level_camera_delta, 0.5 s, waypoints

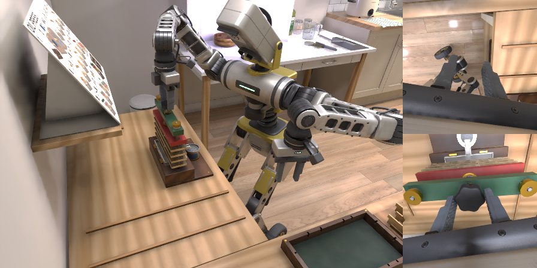R -109 468 880, -1 100 0, 50 0 -87, 47. L 257 566 623, 0 100 0, -100 0 -8, 41. Base. Camera 1539, 1 56 83, 100 -2 0

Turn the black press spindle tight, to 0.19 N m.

R502501500500620499494 L500500500 B500500500
